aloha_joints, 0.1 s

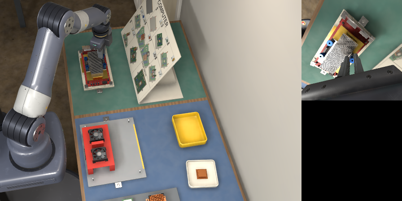R joints -53 49 72 0 60 -92, 376 424 884, 0 -1 -100, 57 82 -1, 14. Torso joints 484. Base. Camera 236 -845 2269, 17 57 -80, 98 -21 6
[-0.929, 0.847, 1.251, 0.001, 1.048, -1.611, 0.13, 0.484, 0.000, 0.000, 0.000]

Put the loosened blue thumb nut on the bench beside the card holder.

[-0.930, 0.838, 1.250, 0.001, 1.058, -1.610, 0.09, 0.485, 0.000, 0.000, 0.000]
